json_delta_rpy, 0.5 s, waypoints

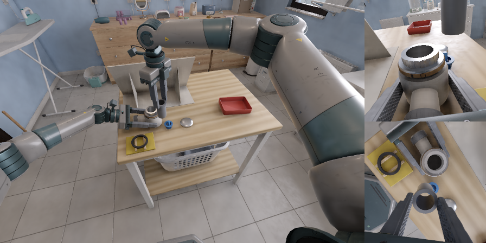R 655 -17 185, 2 0 -100, 77 -64 1, 48. L 716 30 29, 6 -94 -34, -100 -7 0, 83. Camera 136 -14 595, 68 -13 -72, -18 -98 0

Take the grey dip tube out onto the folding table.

{"right": {"position": {"x": -68.9, "y": -51.6, "z": -84.2}, "rotation": {"roll": 0.1, "pitch": 0.9, "yaw": -10.0}, "grip": 0.30}, "left": {"position": {"x": 0.0, "y": -0.1, "z": -1.1}, "rotation": {"roll": 0.0, "pitch": -0.1, "yaw": 0.1}, "grip": 0.57}}
